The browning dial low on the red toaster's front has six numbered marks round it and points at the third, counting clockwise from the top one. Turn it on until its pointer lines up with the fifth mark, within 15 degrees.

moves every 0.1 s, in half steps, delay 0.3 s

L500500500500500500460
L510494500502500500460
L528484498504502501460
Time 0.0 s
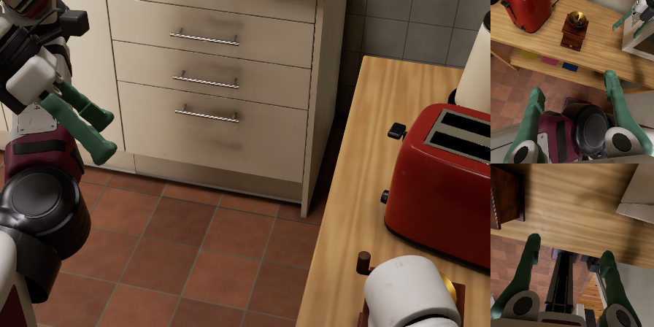C541 R539685355500600500476500403100e484641332 L462644426567573488520467408100e431638482

L549474497507504503500
L567468499509506502460
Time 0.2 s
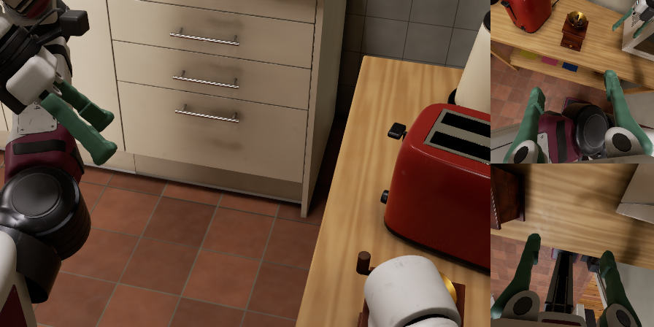C541 R539685355500600500476500403100e485641332 L462644426567573488519467407100e431638482

L583468506513508501460
L595470513515510503460
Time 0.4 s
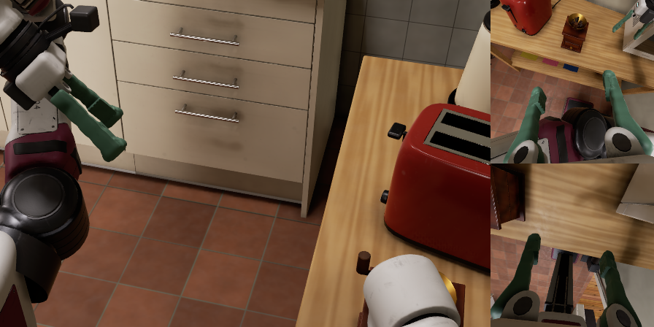C541 R539685355500600500476500403100e485641332 L468641426566574490519470406089e430635481

L601476518515512505462
L603484522516516509500
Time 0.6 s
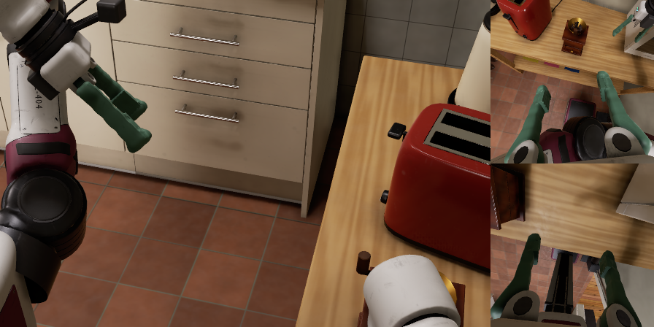C541 R539685355500600500476500403100e485641332 L474639426565575490517474405076e430633480

L604492524513522511500
L602500526505528513500
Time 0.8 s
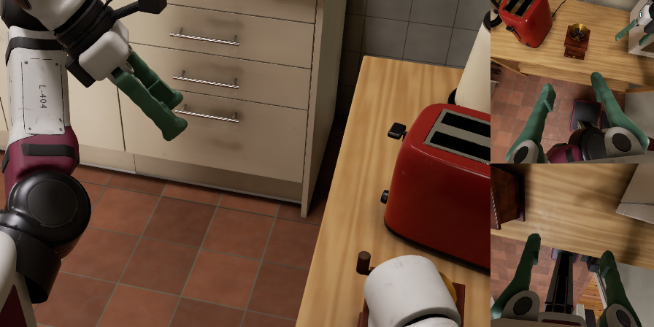C541 R539685355500600500476500403100e485641332 L485636428563578492514480403058e431629477

L601508530497530513500
L599516537488530511500
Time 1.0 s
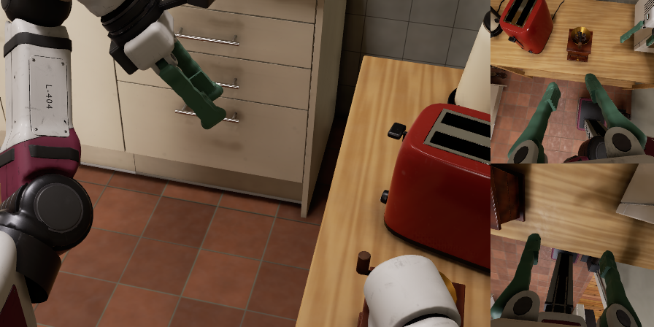C541 R539685355500600500476500403100e485641332 L499634431557582492505487401036e436623473

L591522547483528506500
L581528558480524501500
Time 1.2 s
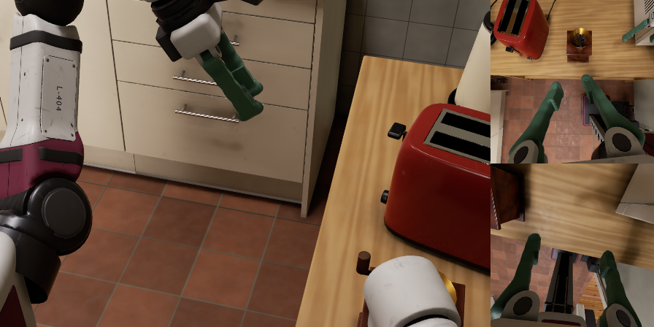C541 R539685355500600500476500403100e485641332 L508635434552585487497487401034e439622472

L569536568481518496500
L558544577487514495500
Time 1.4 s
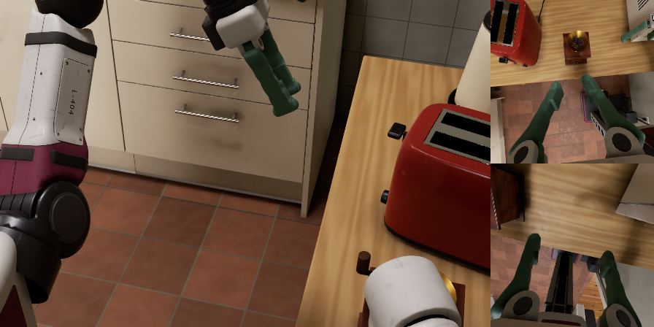C541 R539685355500600500476500403100e485641332 L520638439545586475485479403034e449622472

L547552580490510494500
L536560578495506495500
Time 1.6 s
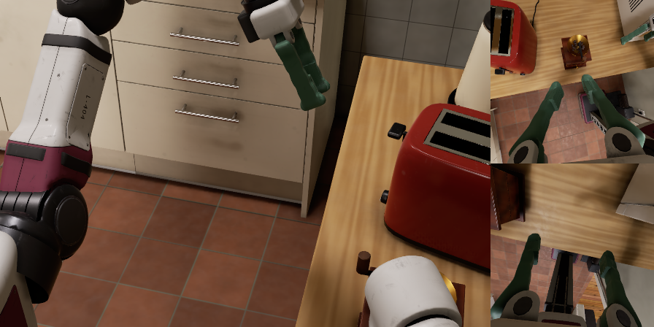C541 R539685355500600500476500403100e485641332 L527641445543584467479473406034e451624473

L528566578499504494500
L520570578503502493500
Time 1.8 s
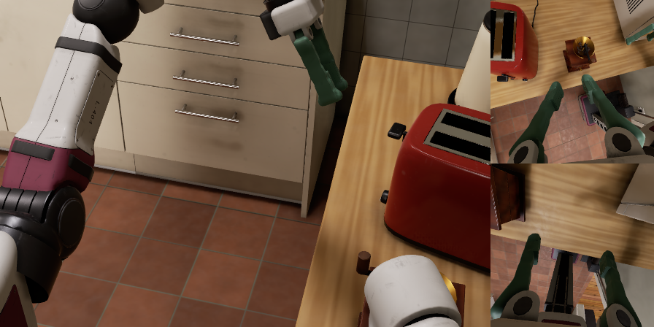C541 R539685355500600500476500403100e485641332 L533648456543581460473469409034e457631477

L515576575507502494500
L512580571507504494500
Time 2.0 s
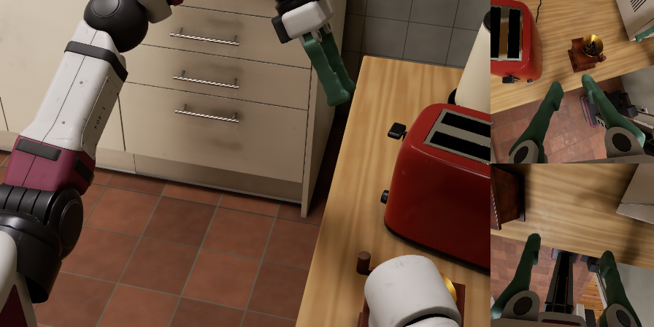C541 R539685355500600500476500403100e485641332 L537655464543580458471468410034e459636479

L513584567508506490500
L512586563508508488500e498548517
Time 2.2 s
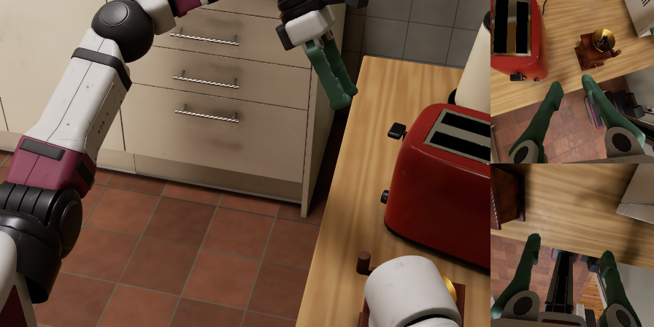C541 R539685355500600500476500403100e485641331 L538663473545580459469471409034e460642482

L511588559509508484500e493546514
L513588557508510480500e495566515
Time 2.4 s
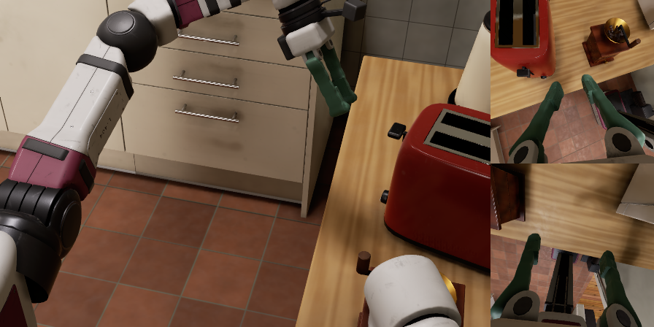C541 R539685355500600500476500403100e485641332 L539670478546579460467473409034e460645483

L517590549506510474500
L522592544507510470500
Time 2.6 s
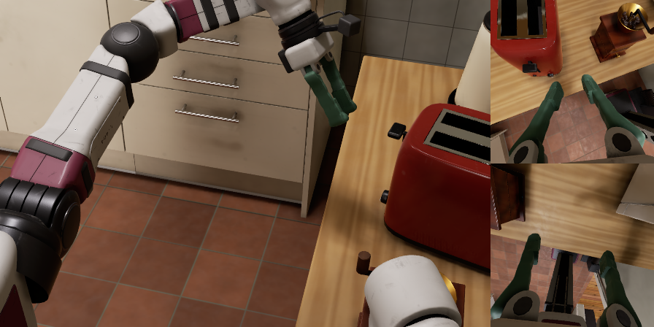C541 R539685355500600500476500403100e485642331 L541682487549577460462479410034e460654485

L523588538509508467500
L521576530507504470500
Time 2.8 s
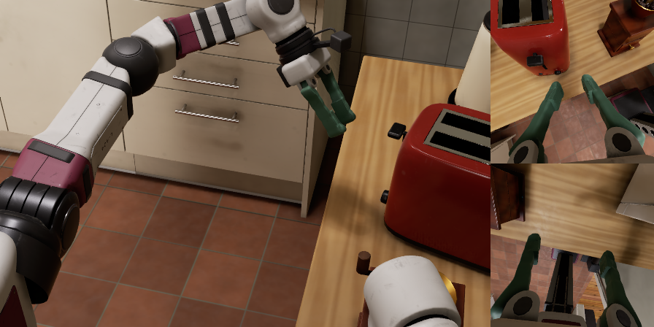C541 R539685355500600500476500403100e485642331 L542690491554574460457483411034e460658486

L516560523507500476500
L512546516506500482500
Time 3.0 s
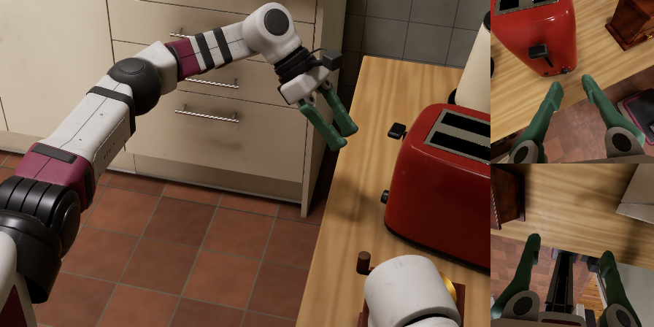C541 R539685356500600500476500403100e485642331 L545702497562567460452493413034e460672487

L506528509504500489500
L503512503
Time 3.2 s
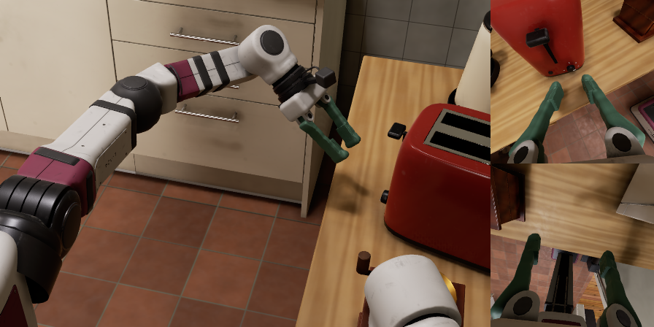C541 R539685355500600500476500403100e485642331 L547710499568561461451499413034e459679487

hold
hold
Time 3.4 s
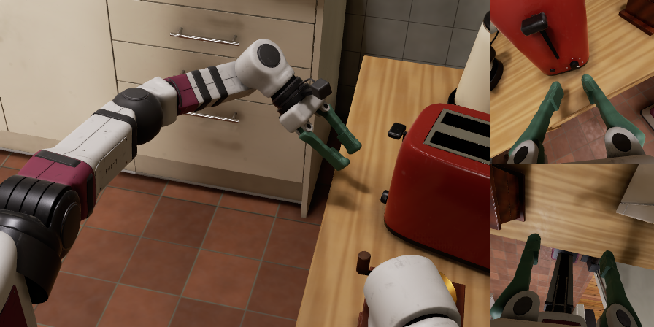C541 R539685355500600500476500403100e485642331 L547713500571559461450503413034e460683486

hold
hold
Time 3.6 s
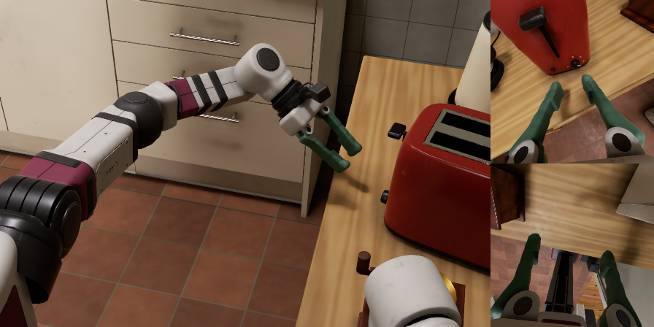C541 R539685355500600500476500403100e485642331 L548714501571558461451503413034e460683486

L510512491502498500500
Re498494502 L522528481
L533540472500498500500
L540546468500496500500
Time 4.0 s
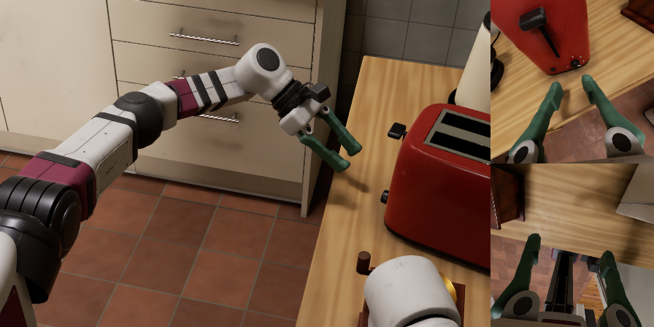C541 R539685355500600500476500403100e485642331 L548714500571559462451503413034e460683486

L542542468500496500500
L540532470
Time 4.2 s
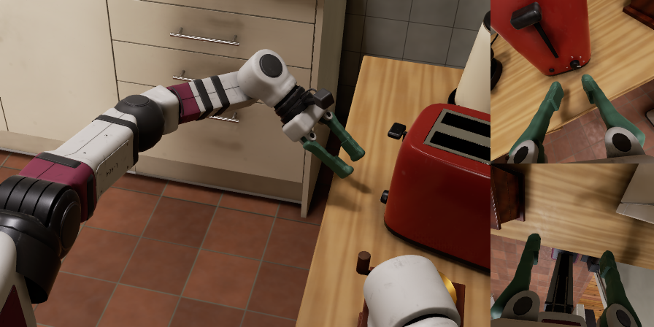C541 R539685355500600500476500403100e485641332 L551718498572559463452504413034e462687484

L530518479500498500500
L518508488500498500479
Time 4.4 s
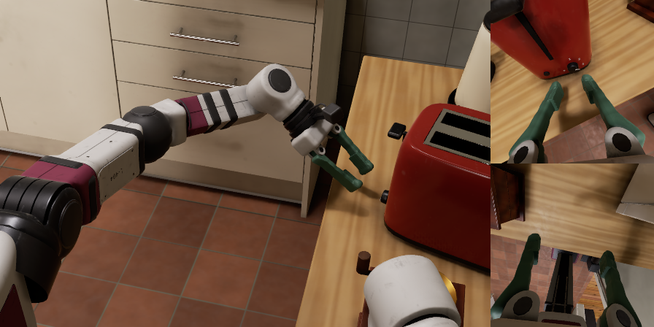C541 R539685355500600500476500403100e485641332 L555723494572559464453504412034e466691482

L509502494
L505502497
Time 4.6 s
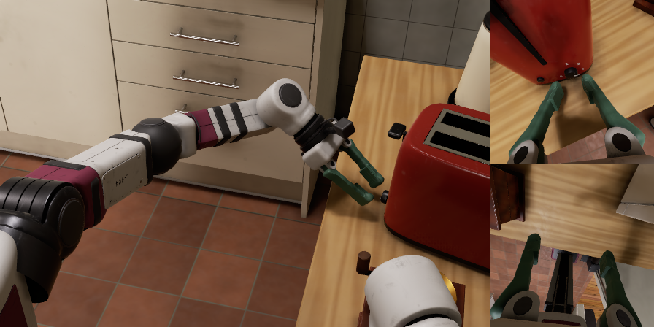C541 R539685355500600500476500403100e485641332 L560726491573559464453503412034e469693480

hold
hold
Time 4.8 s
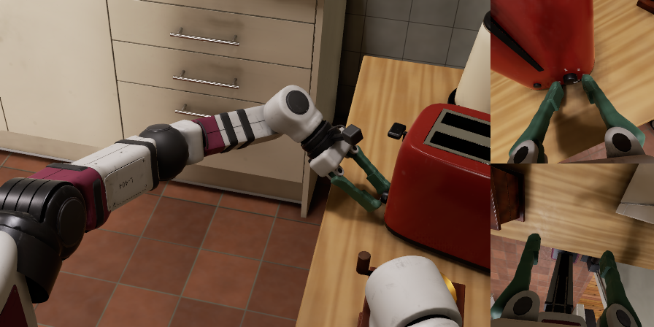C541 R539686355500600500476500403100e485641332 L561727490573559464454504411034e470693479

hold
hold
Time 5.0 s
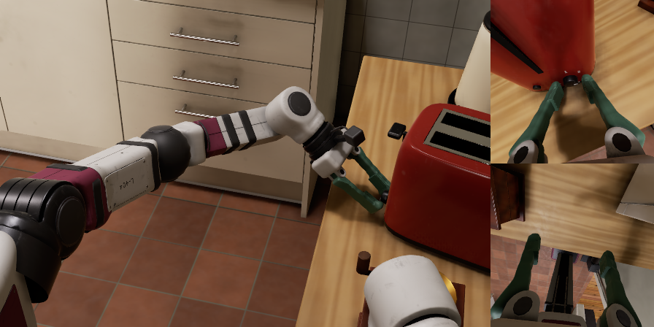C541 R539685355500600500476500403100e485641332 L562727490573559465454504411033e471693479

hold
hold
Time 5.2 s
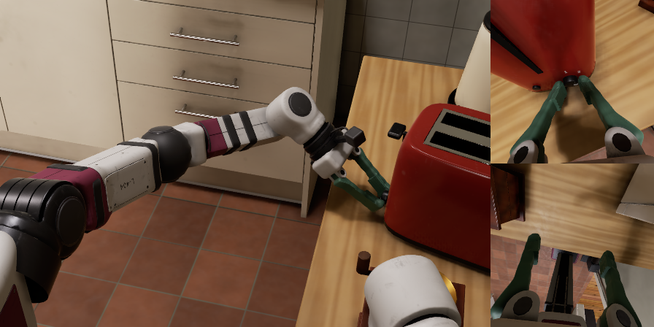C541 R539685355500600500476500403100e485641332 L562727490573559465454504411022e471694479

L500498500507500496500
L500498502517500492500
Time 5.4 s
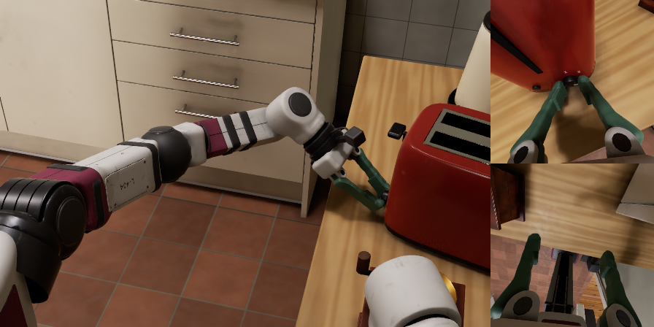C541 R539685355500600500476500403100e485641332 L562727490573559465454504411022e471694479

L500498502524500488500
L500498502529500485500
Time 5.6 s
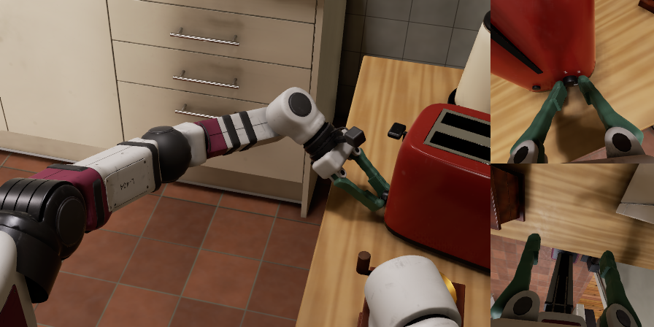C541 R539685355500600500476500403100e485641332 L562727490573559465454504411021e470694479

L500498502533500482500
L500498502533500482500
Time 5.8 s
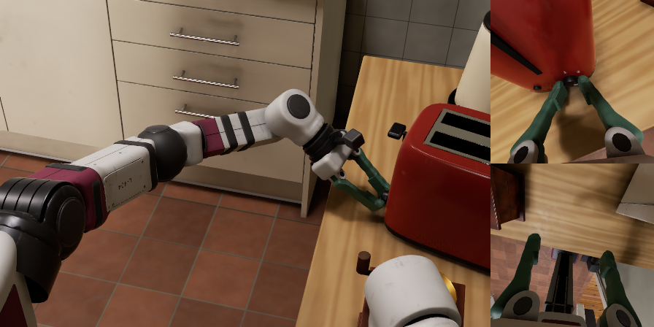C541 R539685355500600500476500403100e485641332 L562727490575558469454512412021e466694481

L500498502533500482500
L500498502535500482500
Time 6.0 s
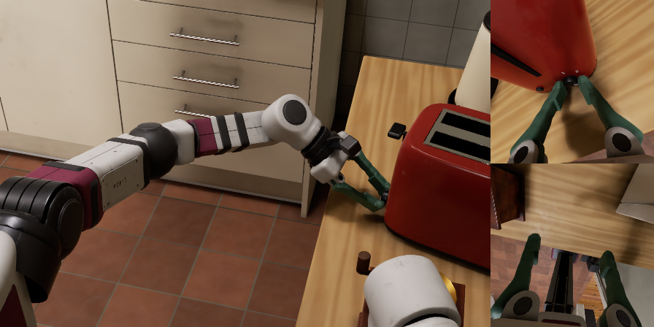C541 R539685355500600500476500403100e485641332 L562727490579557476456526414021e462694482

L500498502535500482500
L500498502533500482500
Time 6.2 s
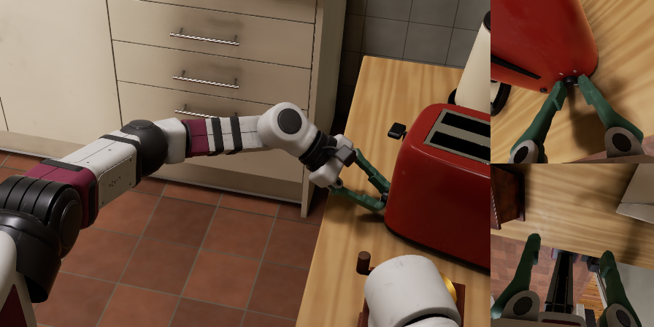C541 R539685355500600500476500403100e485641332 L562727491582555482457536417021e460694483

L500498502533500482500
L500498500533500482500
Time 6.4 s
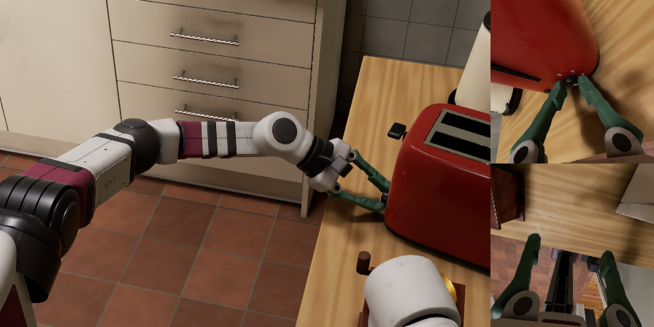C541 R539685355500600500476500403100e485641332 L563727491586550491461553425021e456694484

L500498500527500486500
L500498500518500490512
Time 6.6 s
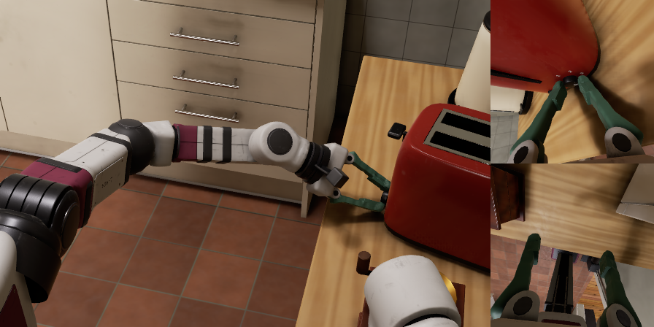C541 R539685355500600500476500403100e484641332 L563726491589546495464562430021e455695484

L500500498509500496500
L500500498
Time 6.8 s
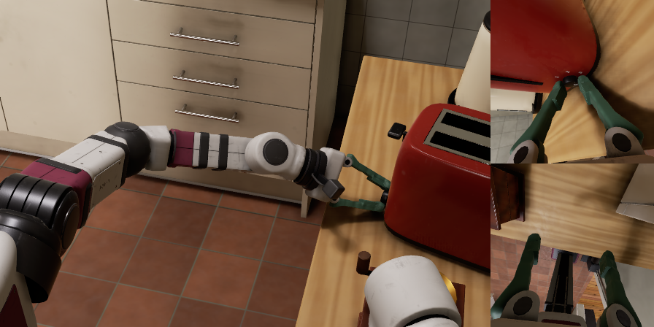C541 R539685355500600500476500403100e484641332 L563726491592539502470575441021e453697484

hold
L498500498500502500500
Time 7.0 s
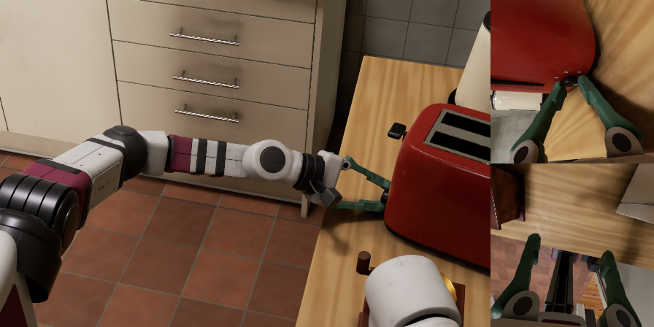C541 R539685355500600500476500403100e484641332 L563726492593536504472578445021e453698483

hold
L500500500498500500500
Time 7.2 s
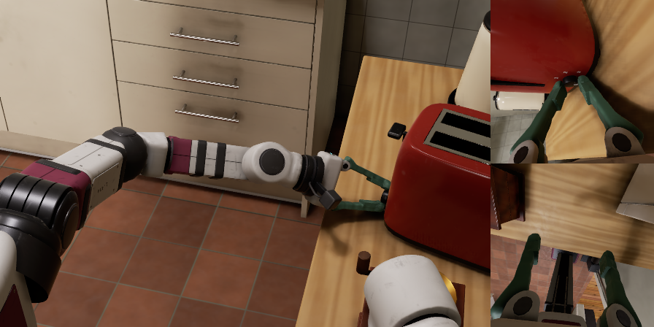C541 R539685355500600500476500403100e484641332 L563726492593536505472579446022e453698483

L500500500493500504500
L500500500485500507500
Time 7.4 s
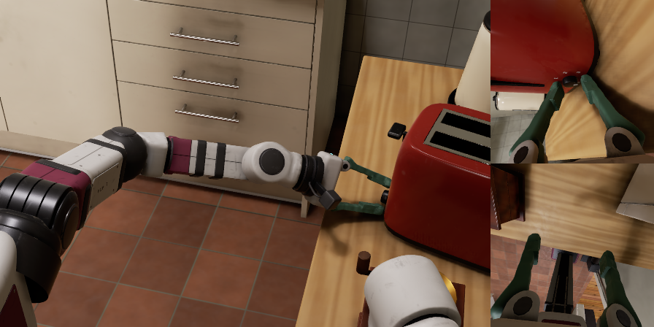C541 R539685355500600500476500403100e484641332 L563726491593536504472579446034e452698483

L500500498478500511500
L500500498473500514500
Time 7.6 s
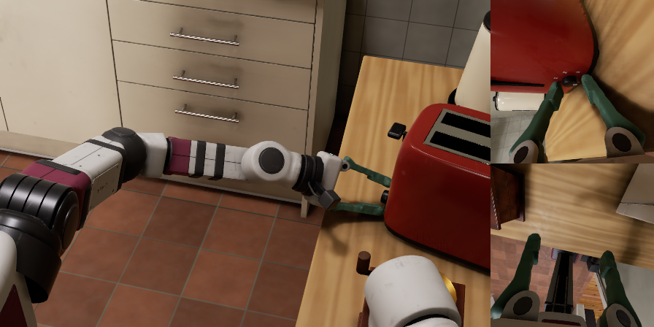C541 R539685355500600500476500403100e484641332 L563726491593536503471578445034e453698483

L500500498469500517500
L500500498465500518500
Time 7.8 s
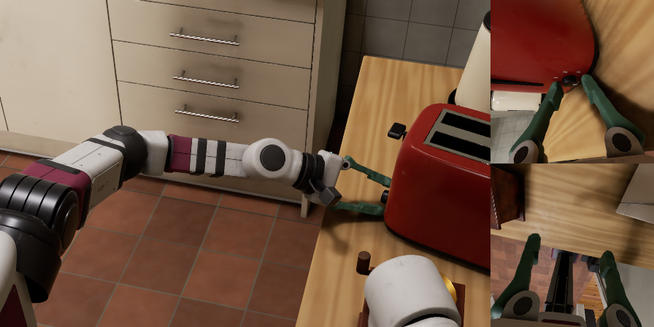C541 R539685355500600500476500403100e484641332 L563726491592540501469573440034e454696484

L497502497465500518500
L497502497467500518500
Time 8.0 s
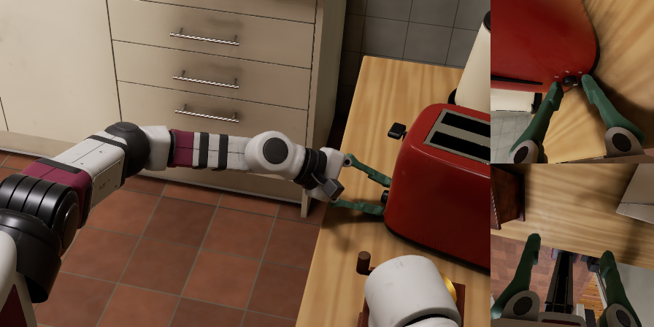C541 R539685355500600500476500403100e484641332 L563726491589545496465564432034e455695484

L500500498467500518500
L500500498467500518500
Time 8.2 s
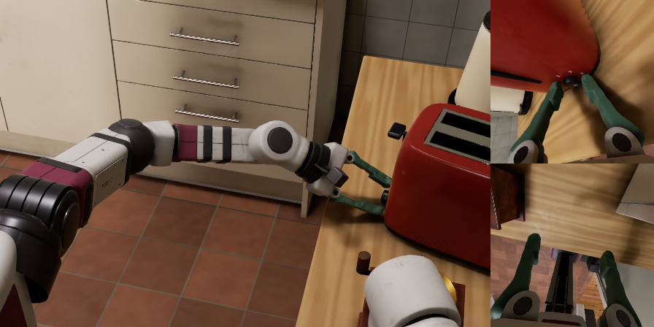C541 R539685355500600500476500403100e484641332 L562727491586550490461552424034e457694484

L499500496465500518500
L497500497467500518500
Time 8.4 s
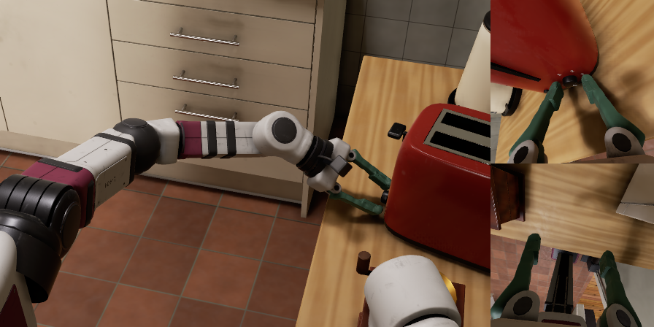C541 R539685355500600500476500403100e485641332 L562727491583553485458543420034e459694483

L498500498473500514500
L500500498480500511500
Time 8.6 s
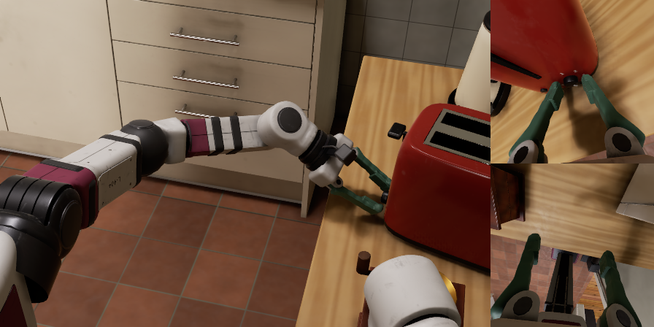C541 R539685355500600500476500403100e485641332 L562727491580556478456529415034e462694482

L500500498491500506500
L500500498498500502500
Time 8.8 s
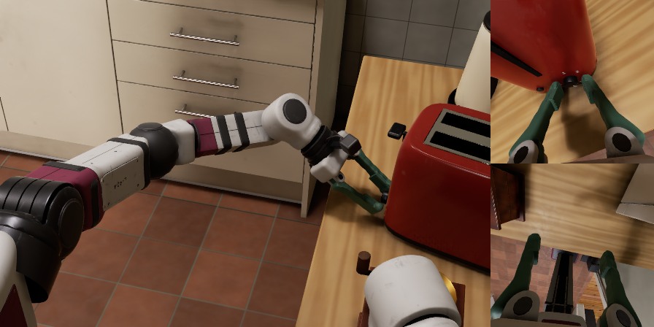C541 R539685355500600500476500403100e485641332 L562727490576558470454514412034e466694481

hold
L498500500500500500479
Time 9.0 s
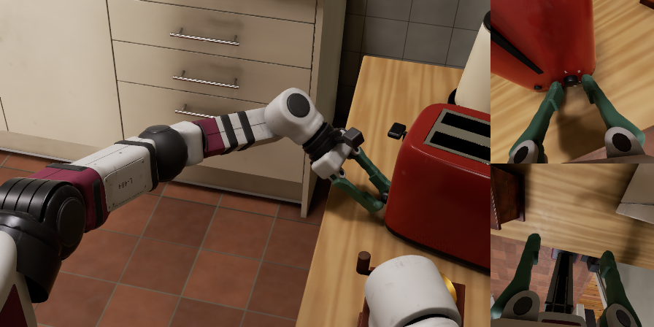C541 R539685355500600500476500403100e485641332 L562727490573558465454504411034e471693479

hold
L500500500
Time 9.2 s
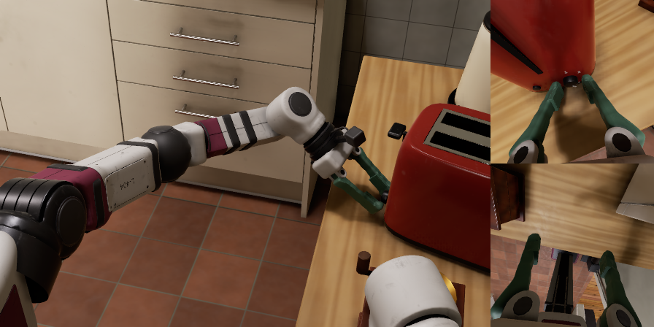C541 R539685355500600500476500403100e484641332 L562727490573559465454504411034e471693479

hold
hold
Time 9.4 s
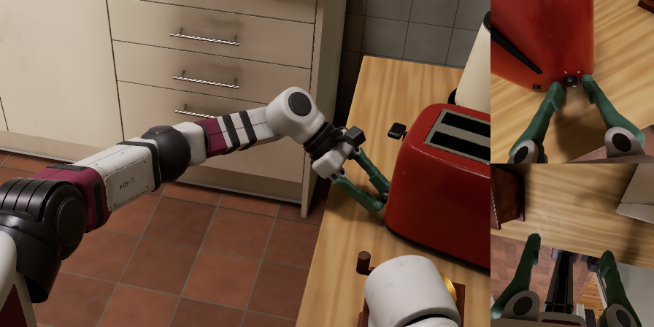C541 R539685355500600500476500403100e484641332 L562727490573559465454504411034e471693479

hold
hold
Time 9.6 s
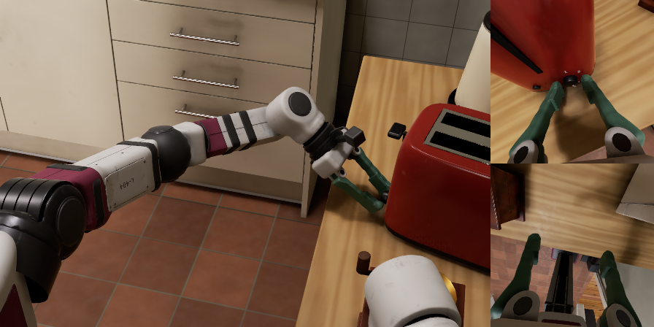C541 R539685355500600500476500403100e485641332 L562727490573559465454504411025e471693479

hold
hold
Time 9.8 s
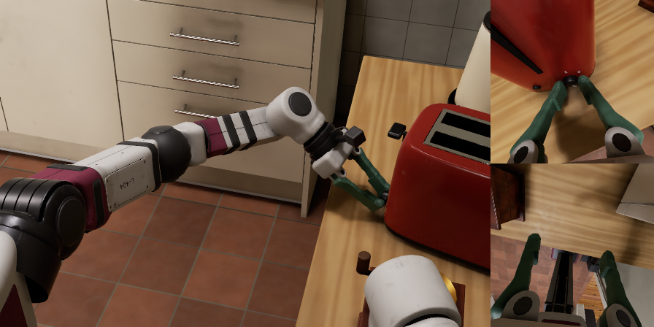C541 R539685355500600500476500403100e485641332 L562727490573559465454504411022e471693479

hold
L500498500502500500500
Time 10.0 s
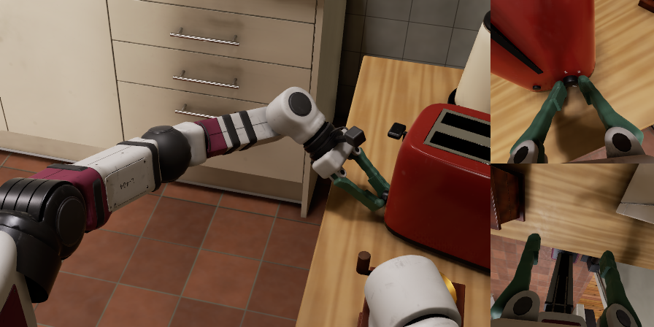C541 R539685355500600500476500403100e485641332 L562727490573559465454504411022e471693479

L500498500507500496500
L500498502515500493500
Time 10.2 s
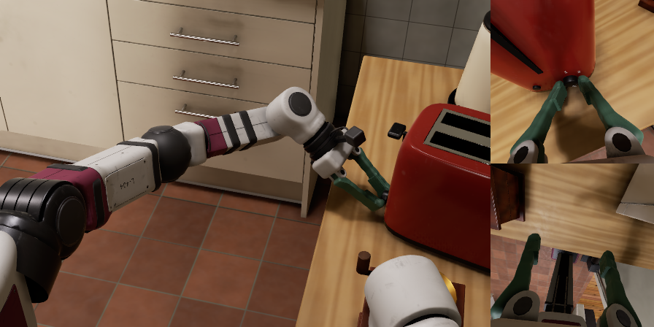C541 R539685355500600500476500403100e485641332 L562727490573559465454504411021e471693479

L500498502524500488500
L500498502529500485500
